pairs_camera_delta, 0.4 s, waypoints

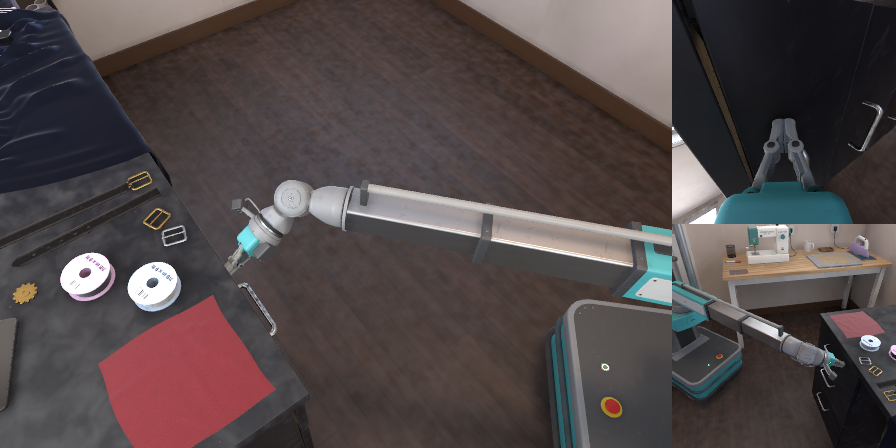R -210 92 928, -69 71 14, 44 26 86, 0. Camera 905, -2 -59 -81

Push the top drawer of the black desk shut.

position x=-7 y=+3 z=-3 rotation rx=-0.1 ry=+0.0 rz=+0.1 grip=+1
